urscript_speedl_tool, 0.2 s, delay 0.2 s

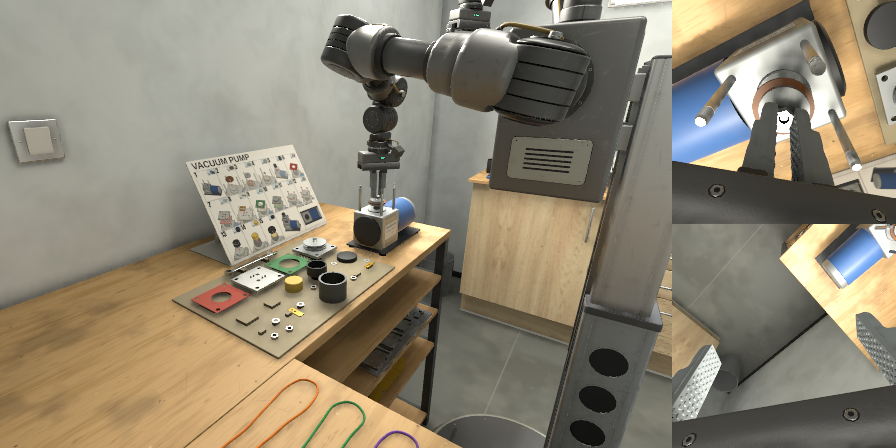R 376 -88 1180, -1 100 0, -91 -1 -41, 110. L 119 281 1045, 0 100 0, -96 0 -27, 12. Base. Camera 444, 0 34 94, 100 0 0

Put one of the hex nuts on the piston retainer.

speedl(in_tool([0.000, 0.000, 0.000, 0.00, 0.00, 0.00]), a=5) # right
rq_move(0) # right
speedl(in_tool([0.000, 0.000, 0.000, 0.02, -0.01, 2.24]), a=5) # left
rq_move(235) # left
set_base([0.000, 0.000, 0.00])
